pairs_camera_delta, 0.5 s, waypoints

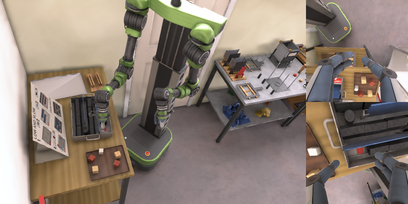R -335 141 1607, -18 52 84, -14 -85 50, 85, tips 0 -51 145, 12 50 146, -12 51 147. L 35 148 1580, -16 64 75, 26 76 -59, 21, tips 0 20 146, 12 -18 146, -12 -19 147. Base. Camera 1484, 16 -64 -76

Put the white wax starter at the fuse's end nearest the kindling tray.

R: position x=+7 y=+123 z=-61 rotation rx=-8.2 ry=+3.8 rz=+2.6 grip=-1 thumb thumb_x=+0 thumb_y=+0 thumb_z=+0 index index_x=+0 index_y=+0 index_z=+0 middle middle_x=+0 middle_y=+0 middle_z=+0 | L: position x=+0 y=+0 z=+0 grip=-1 index index_x=+0 index_y=+0 index_z=+0 middle middle_x=+0 middle_y=+0 middle_z=+0 | base forward=+0 left=+0 turn_left=+0.0
